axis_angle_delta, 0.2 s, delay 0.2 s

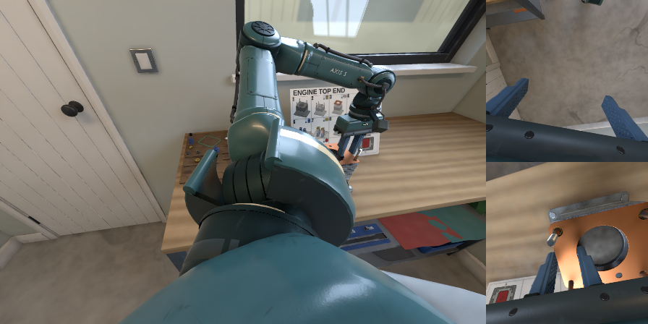R -190 -578 141, -7 0 -100, 92 38 -7, 30. L 488 53 224, 0 0 -100, 0 100 0, 110. Base. Head -77 40. Camera 48 -83 454, 17 -75 -64, -98 -22 0

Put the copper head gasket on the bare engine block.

right position: 0.0 0.0 -0.4; rotation: 0.38 -0.92 0.00 0.2; gripper: 0.0
left position: 0.0 0.0 0.0
base: 0.0 0.0 0.0
head: 0.2 0.0
